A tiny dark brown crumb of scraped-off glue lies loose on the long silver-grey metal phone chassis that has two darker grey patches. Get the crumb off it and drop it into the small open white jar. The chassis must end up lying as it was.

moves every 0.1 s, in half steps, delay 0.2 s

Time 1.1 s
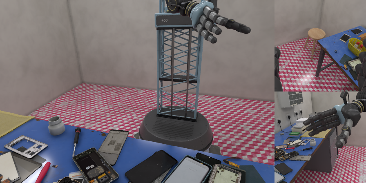C524 R586522419550536421417492444152t500408676i530590678m500590678r470590678e538384496

hold
Ri500503499r500503499
Ri500513494r500513494
Ri500520490r500520490
Ri500528483r500528483
Ri500521485r500521485
Ri500511491r500511491
Ri500505496r500505496
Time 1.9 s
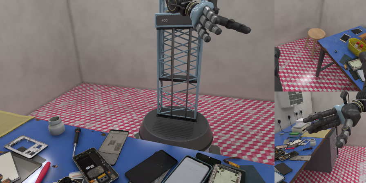C524 R586522419550536421417492444152t500407676i530619662m500590678r470619662e538384496

hold
Ri500507494r500507494
R488504497502504498500t500504500m500497500
R472512493505508494500t500507500m500493500
R449524487509514493500t500510500m500490500
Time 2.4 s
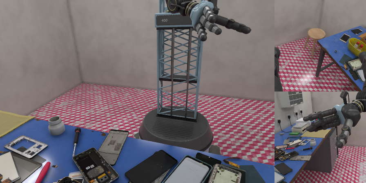C524 R586522419549536421417492445152t500408676i530623658m500589678r470623658e538384496

R429532482513520491500t500510499m500490499
R418538478517526493500t500510499m500490499
R414538478520530496500t500508500m500490500
R416538478522532498500t500507500m500490500
R420536479524532498500t500506500m500489500
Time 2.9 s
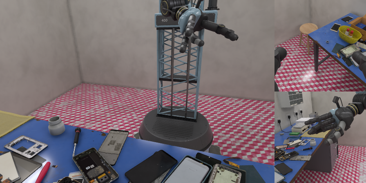C524 R568531414536543418408504461127t500423676i530625657m500573678r470625657e532388495

R424536479524532500500t500507500m500489500
R426536479524530500500t500507500m500489500
R430536480524530502500t500508500m500489500e521498492
R428536479524532502500t500508500m500488500e525500488
R430536480522534500500t500509499m500488497e524504482
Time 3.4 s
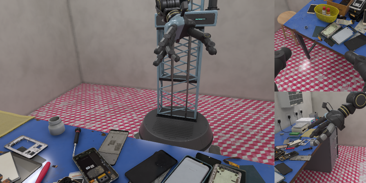C524 R547541408515560421401511489101t500432676i530625657m500556678r470625657e532388494

R428538477520534500500t500509500m500488492
R424542477516536499500t500509500m500489488
R422546477512538499500t500509500m500490485
R418550478506538497500t500509500m500490490
R416552476502538498500t500510496m500490495
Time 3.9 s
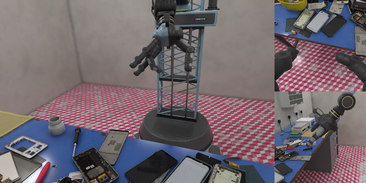C524 R527552402494572431403512521069t500444676i530625657m500537665r470625657e535392488

R418554477502538496500t500511491m500490499e509550449
R422554477505538494500t500511486m500490499
R428550479511534491500t500510485m500489499
R434546480517530486500t500510490m500495500
R442540481524524482500t500508495m500495500
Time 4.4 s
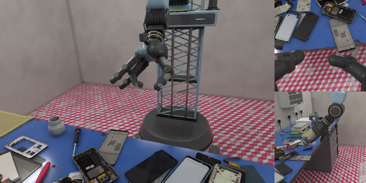C524 R506566397477576440416516552037t500462663i530625657m500522660r470625657e533404477

R449538483526522480500t500507499
R453536486526520480500t500506500
R457536486526518480500t500505501
R459534486528516480500t500506500
R461534486530516481500t500506500
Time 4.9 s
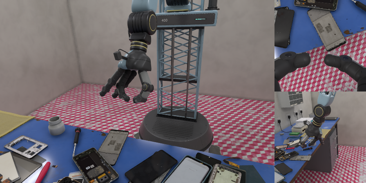C524 R493576393482591462431516571022t500472658i530625657m500517660r470625657e530413471

R463536487530516481500t500506500
R463540487530516483500t500505500
R463544489528514484500t500501499m500498499e481582464
R465546487525512486500t500503498i500497502m500493497r500497502
R467544491521510488500t500500499i500500499m500500501r500500499
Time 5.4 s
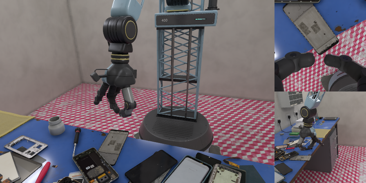C524 R484587390494599489444506582014t500479658i530625657m500517660r470625657e528430462

R475538492513508493500t500503499i500499500m500497499r500499500
R484526497t500501501i500503498m500504502r500503498
R494510499m500503501
R498502500500500500500
hold
